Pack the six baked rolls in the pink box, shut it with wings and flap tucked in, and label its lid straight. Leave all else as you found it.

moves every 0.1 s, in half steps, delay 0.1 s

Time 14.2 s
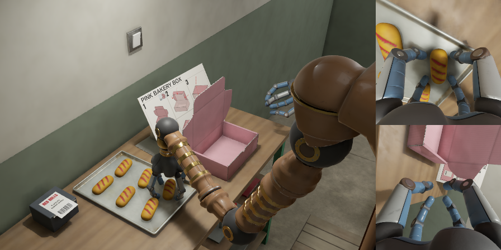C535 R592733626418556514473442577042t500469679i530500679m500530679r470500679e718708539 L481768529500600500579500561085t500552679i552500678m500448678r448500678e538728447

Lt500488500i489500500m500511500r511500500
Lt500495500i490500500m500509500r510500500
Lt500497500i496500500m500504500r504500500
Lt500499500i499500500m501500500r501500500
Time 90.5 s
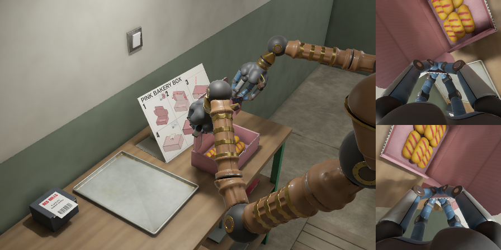C535 R551720619447585503441461571002t500489678i510500678m496511678r487499678e688666584 L511720561478585549587539470002t500511678i511500677m497489679r487500679e540716439

R510514453507528518500m510478485r518499490 L545512502514472517500t499486492m504524485
R515518452511524522500 L547516497515476519500
R519522453513516525500e554586440 L550522492521484522500t499485491i484500489m507524484r523500486
R523526455516508529500m513477484r518500489e558590426 L548526486522490526500
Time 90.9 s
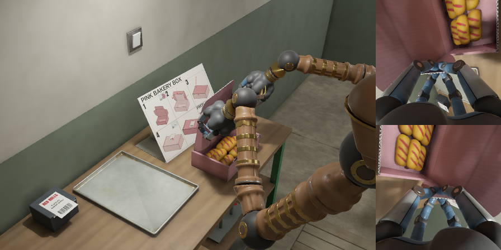C535 R554722612439576522465450579003t500489678i510500678m495512679r487499678e699680576 L518722561458576549587550496004t500512679i509500676m495489679r487501679e551722437

R527530457519504529500e561594408 L547530482521496529500m506523485r524499485
R528534459520500530500e560590396 L549534481523500531500
R528538461520496530500t499515490m515477484r517500490 L547538479523502531500
R529540466521496529500 L542542478520504530500
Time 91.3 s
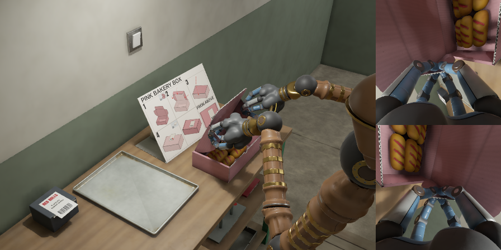C535 R561728606426557535484434573003t500489678i509501677m495512678r487499678e714700556 L526727557441557557574566511004t500512679i509499675m493488679r487501679e571732423

R526542471521496529500 L536542478520504530500
R521542478520496528500t499515491m516477485r516501491 L529542479520504530500
R518536488518498522500t499515490 L520536481516504526500
R516528494513498515500t499515490 L514530483510504518500
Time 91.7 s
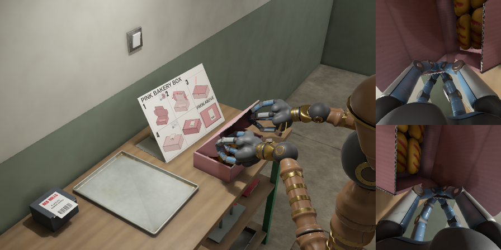C535 R567734602416536541498423563003t500489678i509501677m495512678r487499678e723714533 L532734553431536563560577521004t500512679i509499675m493488679r487501679e596736407

R509518498508498506500t499515490 L510518490505504509500
Rt498515490
Rt498515490 L500506497
Rt498515490r515502491
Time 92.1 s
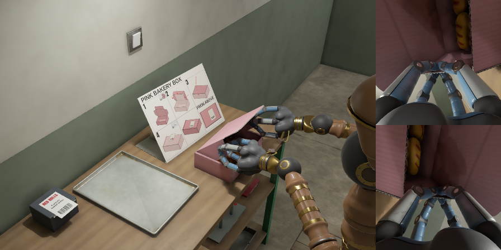C535 R569738601413523543506418557003t500489678i509500677m495512678r487499678e725716526 L534738550429524566552582525004t500511679i509500675m495488679r487501679e604735402

Rt499512493i486500491m507481489r512501494 L500504497498500501500
Rt500504498i495500497m504494497r504500498
Rt500499500i501500500m500501500r499500500
Rt500499500i501500500m500501500r499500500
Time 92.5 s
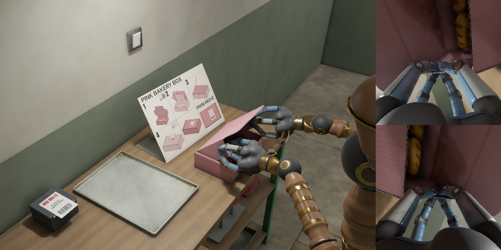C535 R569738600413524543506418557005t500488679i510500678m495512679r486499678e725716526 L534738550429524566551582526004t500511679i509500675m495488679r487501679e604735402

Rt500498500i501500500m501502500r499500500
Rt500498499i501500499m501502499r498500499
Rt500494499i506500499m502506499r495500499 L500504497
Rt500487500i512500500m504513500r489501500
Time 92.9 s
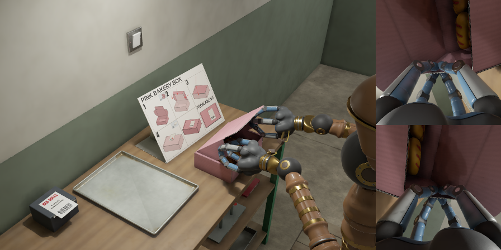C535 R569738601413524542505418557010t500485678i512500678m495515678r484499678e725716527 L534738550429524566551582526004t500511679i509500675m495488679r487501679e604735402

Rt500481500i517500501m505517501r485501501
Rt500484500m503512501r489501501
Rt500495500i508500501m501506501
Rt500502501
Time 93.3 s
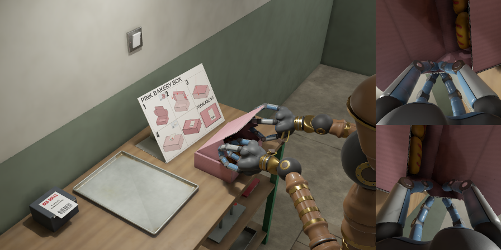C535 R569738601413524543505418557045t500466678i528500678m499530679r470500678e725716527 L534738550429524566551582526004t500511679i509500675m495488679r487501679e605735402

Rm501500500
Li484500490m504523485r523500486
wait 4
R499498498
hold
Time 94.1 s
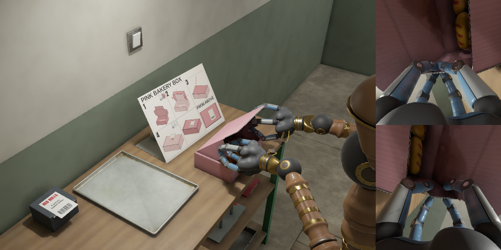C535 R569739601413524542505418557042t500469679i530500678m500531679r469500679e725716527 L534738550429524566551582526004t500511679i509499675m495488679r487501679e605735402

hold
hold
R516490484
R534484472
R543480467
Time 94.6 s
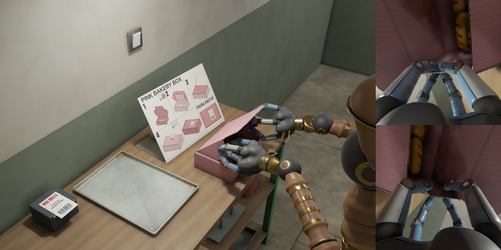C535 R571738600413524542505418557042t500469679i530500678m500531679r469500679e726716526 L534738550429524566551582526004t500511679i509499675m495488679r487501679e605735402

R543478464498498501500
R537466454490496498500
R530454442482496494500e551462512
R519442432476494493500e547446541
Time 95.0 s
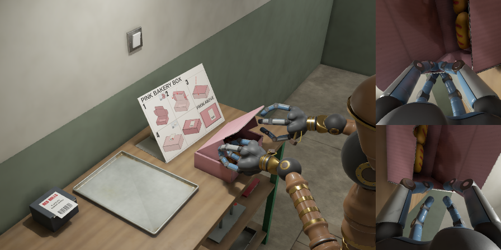C535 R580733592413526541504420560042t500469679i530500678m500531679r469500679e737712522 L534738550429524566551582526004t500511679i509499675m495488679r487501679e605735402

R507434430472492492500e535440562
R488432435471492490500e509454568 Lt501485491i484500489m503523485
R472436440471492490500
R457442448472492492500
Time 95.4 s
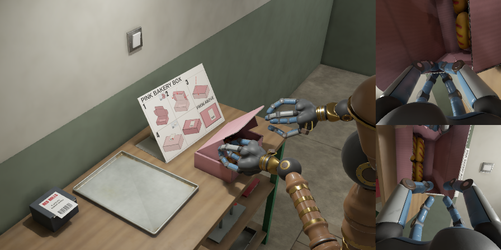C535 R582720578413539531497433574042t500469679i530500678m500531679r469500679e744702531 L534738550429523566551582526004t500511679i509499675m495488679r487501679e604735402

R449446457475494492500
R445450462476494493500
R445458468481494495500e429506549
R452482483487496497500e439514527
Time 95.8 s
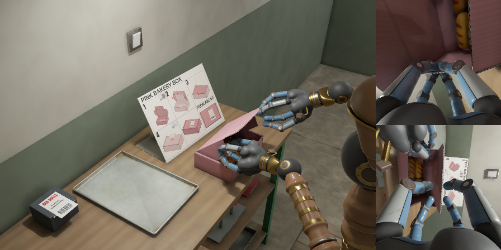C535 R572708568415549518489450586042t500469679i530500678m500531679r469500679e732700546 L534738550429524566551582526004t500511679i509499675m495488679r487501679e605735402

R463510499493498498500
R472524510
R476526512
R480524511
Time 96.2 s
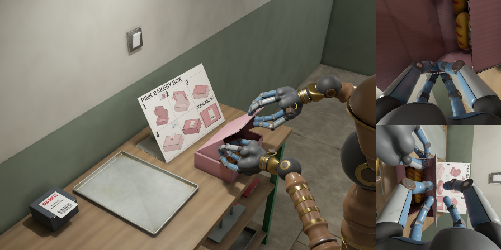C535 R563709567416552513486457589042t500469679i530500678m500531679r469500679e721702550 L534738550429524566551582526004t500511679i509499675m495488679r487501679e605735402

R485520510
R493510504
hold
hold
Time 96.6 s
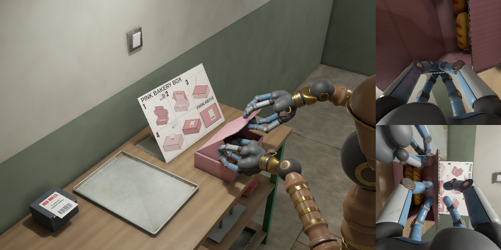C535 R559714569416552513486456589042t500469679i530500678m500531679r469500679e719703550 L534738550429524566551582526004t500511679i509499675m495488679r487501679e605735402

Rt500503500i498500500m500497500r502500500 Lt501489493i487500492m502518489r517501490
Rt500505500i496500500m500495500r504500500 Lt500496498i496500498m501506497r506500497
Rt500505500 Lt500501500i501500500m500499500r499500500
Rt500505500i496500500m500495500r504500500 Lt500501500i501500500m500499500r499500500
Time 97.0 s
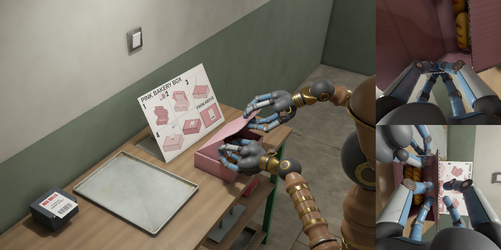C535 R560714569415552513487456589039t500471679i529500679m500530679r470500679e719703550 L534738550429524566551582526004t500512679i509499675m494488679r487501679e605735402

Rt500505500i496500500m500495500r504500500 Lt500502499i502500499m501499499r499500499
Rt500505500i496500500m500495500r504500500 Lt500502499i502500499m501499499r498500499
Rt500506500i495500500m500495500r505500500 Lt500506499i506500500m502494499r495500499
Rt500506500i495500500m500495500r505500500 Lt500513500i514500502m504488499r488500499
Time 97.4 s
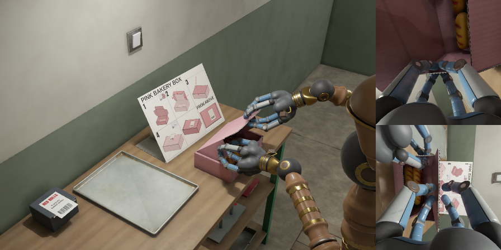C535 R560714569415552513487456589025t500478679i524500679m500523679r475500679e719704550 L534738550429524566551582525010t500514678i512499675m494485679r484500679e605735402

Rt500506500i495500500m500494500r505500500 Lt500518500i519500503m505482499r485500500
Rt500506500i501499500m500494500r505500500 Lt500511501i514501503m504488501r489500501
Rt500506500m500494500r505500500 Li507501502m502494501
Rt500506500m500499499r505500500
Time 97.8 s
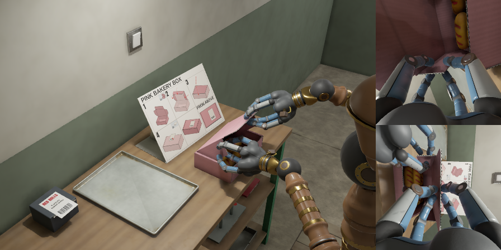C535 R559713569415552513487456589012t500486679i520501679m500517680r481500679e719704550 L534738550429524566551582525042t500531678i529500678m499470678r471500678e605735402

Rt500506500r505500500 Lt500499500
Rt500502499r506500500
Rr506500499
Rt500500499r507499499
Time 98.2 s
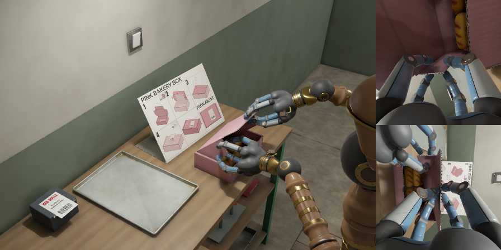C535 R560714569415552513487456589007t500491680i523500679m501517680r485501680e719704550 L534738550429524566551582525043t500531679i530500679m500469679r469500679e605735402

Rt500502499i499500499m499498499
Rt500505498i494500498m499494497r507499496
Rt500506497i494500497m499493497r507500495
Rm499493497r508499495
Rt500506497i495500497m499492496r509499495
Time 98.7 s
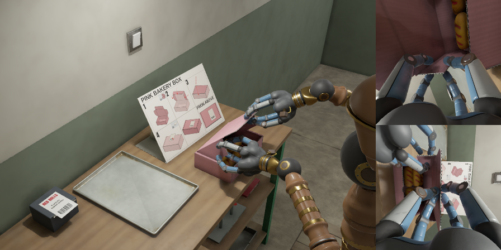C535 R559714569415552513487456589005t500491679i520500678m501516679r488501680e719703550 L534738550429524566551582525043t500531679i531500679m500469679r469500679e605735402

Rt500506496i494499497m499491495r510499494
hold
Ri495499498 L503498495t500503500i503500500m500498500r497500500
L520490483t500508500i509500500m500492500r492500500e526496491
L537482469502500499500t500513500i514500500m500487500r487500500
L547474456502498496500t500516500i517500500m500483500r483500500
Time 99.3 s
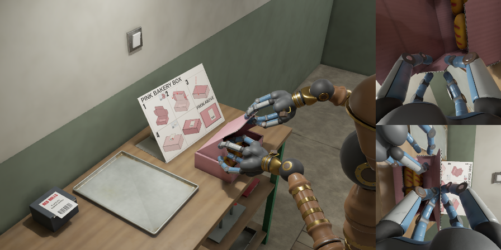C535 R559714569416552513486456589004t500491679i519501677m501515678r488501679e719703550 L537737548429524566551582525053t500536679i536500679m500464679r464500679e608735401

Rm498492496 L545470447502496490500t500517500i518500500m500482500r482500500e531492462
L514468447502494480500t500517500i518500500m500482500r482500500e504498473
L481466451501492470500t500517500i518500500m500482500r482500500e491502492
L467468454502490465500t500516500i517500500m500483500r483500500e487502506
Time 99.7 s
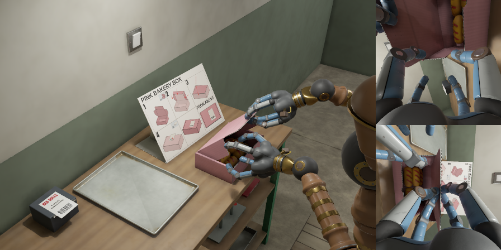C535 R560713569415552513487456589004t500491679i518501677m501515678r488501679e719703550 L543731537431531565560575527096t500559679i558500679m500443679r443500679e616733393

L467468457502490465500e486504514
Rt500507497m498491495r510499494 L467470460502490465500
Rt500508496i495498497m498490494r512499493 L466472468502490465500
R497500497t500507496i496498498m498491495r510499494 L465474480502490465500
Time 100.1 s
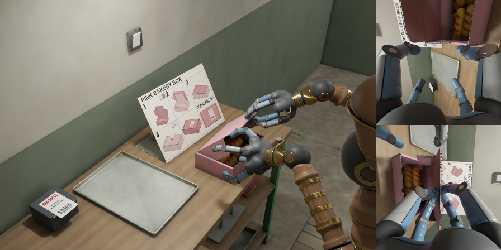C535 R560713569415552513487456589004t500492679i518501677m501515678r488501679e719703550 L537725528437548561576556534123t500571679i571500679m500429679r429500679e614734395

Rt500506497m498492496r510499495 L461476491502492465500
Rm498491495 L460480502502492465500
Rt500507496i495498498m498490495r512499494 L458482512502490465500
Rt500508495i494498497m497489494r513499493 L457484523500492466500
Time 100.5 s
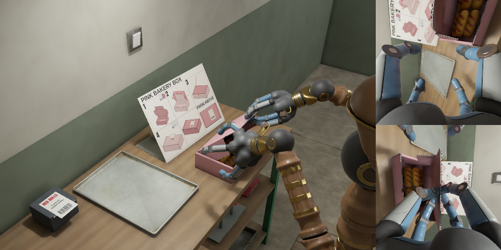C535 R560713569415552513487456589004t500492679i518501677m501515678r488501679e719703550 L529721528448562558585534540123t500572679i571500679m500429679r429500679e599736405

Ri493498497m497488494r513499492 L455486530499492464500
L453488534501492463500
L452488537504492463500
L454488538502492465500
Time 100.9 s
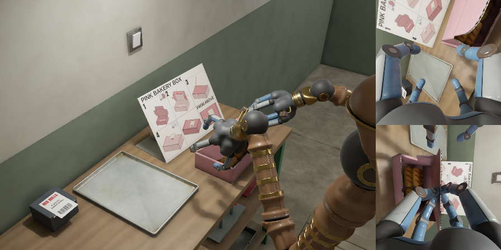C535 R559713569415552513487456589003t500492679i518501677m501515678r489501679e719703550 L519719535462574556588510546123t500572679i572500679m500429679r429500679e573733417

L455490540502492465500
L456490541502492465500
L463492543504492463500
L469494547504492463500
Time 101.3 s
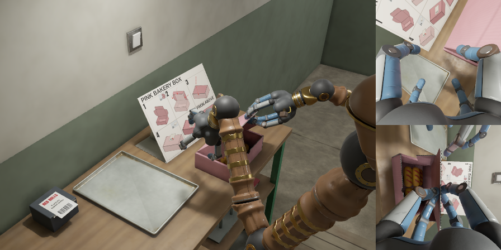C535 R559713569415552513487456589003t500492679i518501677m501515678r489501679e719703550 L511718543477580555585489552123t500572679i572500679m500429679r429500679e553726427

Rt500509495 L472496551503492466500
L479500556503492466500e452464539
L487504560505490465500e459464539
L495508566505490465500
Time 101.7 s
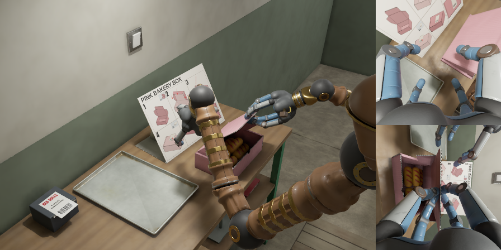C535 R559713569415552513487456589003t500492679i518501677m501515678r489501679e719703550 L506718557498583556573464557124t500572679i572500679m500429679r429500679e542718436

L507514575505492465500
Ri495497497 L519520583503492466500
L526522588503490466500
L530522590506490466500
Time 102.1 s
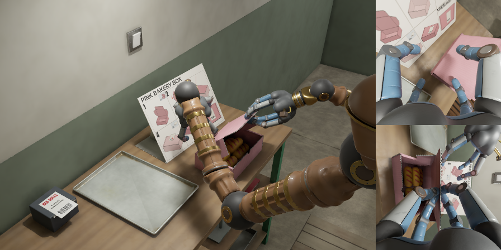C535 R559713569416552513487456589003t500492679i518501677m501515678r489501679e719703550 L508721572514581557559447561124t500572679i572500679m500429679r429500679e537711447

L530522590506490466500
L530524590503490466500
L531526588505490468500
L532536577506490469500
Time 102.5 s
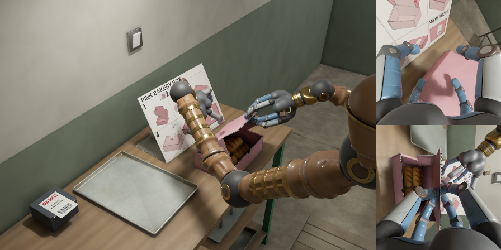C535 R559713569416552513487456589003t500492679i518501677m501515678r489501679e719703550 L515726593531574560539433563124t500572679i572500679m500429679r429500679e537702460

L528546560504490471500
L522554536504492476500
L518554516503494482500
Rt500510494i496497498m496489494 L517544499502494490500
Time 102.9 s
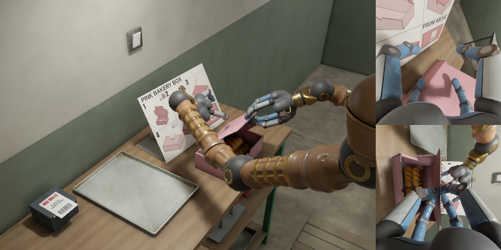C535 R559714569416552513487456589003t500492679i518501677m501515678r489501679e719703550 L522737608544563564517425563124t500572679i572500679m500429679r429500679e539696470

L516530492
L508512491
hold
Rt500508496i499497500m496493496r509499495 L500500497
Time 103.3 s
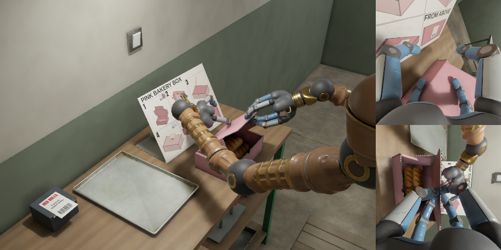C535 R559714569416552513487456589003t500492678i518501677m501515678r489501679e719703550 L525742607544562565514424563124t500572679i572500679m500429679r429500679e542699468

Rr510499495
R500500497501502502500t500510495i497497499m496491495r512499494
R503506495506502511500t500509495i495497498m496489494r513499493 L502498496
R508514491514500520500t500508495i495497497r513499492 L505498493
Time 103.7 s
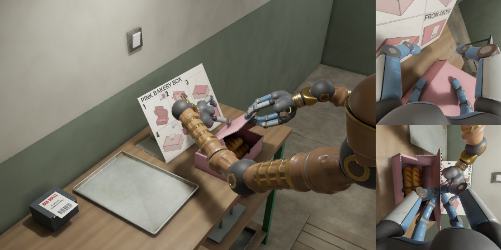C535 R560714569415550514488455588004t500492679i518501678m501515678r488501679e719704549 L525743608544562565514424563124t500572679i572500679m500429679r429500679e542699468

R512518490519502526500
R511520488520502528500 L502496496
R510520490520502528500
R508522491520500528500 L502498496
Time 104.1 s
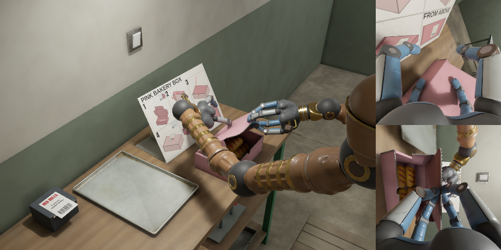C535 R561716568408534519497444583004t500492678i519501677m501515678r488501679e727711534 L526743607544562565514424563123t500572679i572500679m501429679r429500679e543700468

R506524492520500528500 Lm499499500
R503526495520500528500
R500526497521502529500
R499528498521502529500i494495497
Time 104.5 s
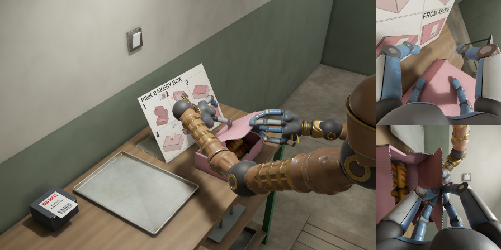C535 R563721567403507523512432572004t500492678i520502678m502515678r488500679e732714523 L526743607544562565514424563124t500572679i572500679m502428679r429500679e543700468

R494530499520504528500 L502498496m497499500
R493532501520506528500
R488536502519508526500 Lm495499500
R484540506516512526500m494490495e437536471 L505500496
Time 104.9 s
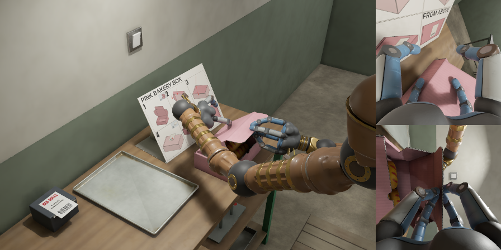C535 R563726567405482526530426561003t500493678i519502677m503515678r489501679e728720515 L526742607544562565515423563124t500572679i572500679m503428679r429500679e543699468

R476540509513516525500i495495498m493491495e427538475 Lm494499500
R472540513509518521500e421536477
R472532513504516515500i497497499m492490495e432526486 L506500495m493499500r499499500
R475522510501512507500t501508495i497497499m490490494e448514496 Lm493499500
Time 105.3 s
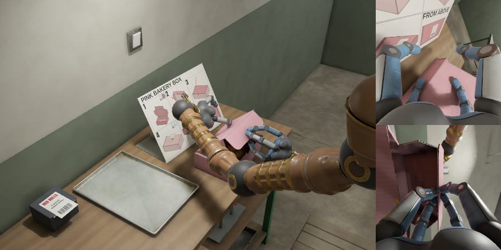C535 R559733569413463533549429550003t500492678i518500677m505515678r489502678e715727509 L526742607545562565515423562124t500572679i572500679m502428679r430502679e542699468

R484514506t500508495i491500495m494489494 L506500495r497497500
Lm492499500
Lr496496500
R494506499497500497500 Lm491499500r495496500
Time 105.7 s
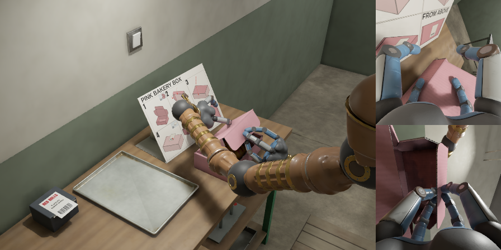C535 R557735571416460536554430547005t500492678i520502678m508516678r489502678e708729509 L526742607545561565515423562124t500572679i572500679m502428679r431502679e542699468

Ri490498495 Lr495495500
Lm491500499r495495500
Rt500508495m493488494 Lm491500499
R490504498495498491500t500499498i497498497m493496496r503498496 L505502493497496497500r495494500
R489504496494498489500t500485501i509498500m493510500r486498500e507496512 L504502492m491500500r494494500
